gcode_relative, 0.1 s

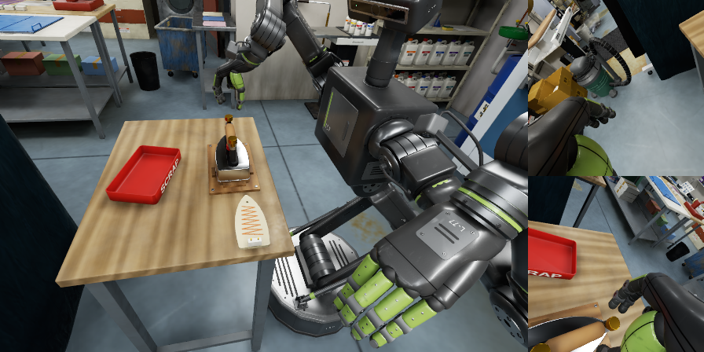R 395 -96 1084, 0 0 -100, 68 -73 0, 48, tips 15 15 124, 24 76 125, 6 80 125, -10 40 66, -21 39 60. L 269 481 1099, 1 0 -100, -97 -26 -1, 96, tips 15 12 123, 21 -106 124, 4 -106 125, -13 -107 122, -28 -104 102. Base. Camera 462 596 1406, -20 -73 -65, -98 20 6

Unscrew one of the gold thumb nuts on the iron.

T1 G91 G1 X0.1 Y-2.1 Z-1.5 A0.0 B-0.1 C-9.1 S40.2
T1 M100 (thumb) 0.0 -4.0 0.0
T1 M100 (index) -0.2 -2.3 0.0
T1 M100 (middle) 0.0 2.3 0.1
T2 G91 G1 X0.0 Y-0.5 Z0.1
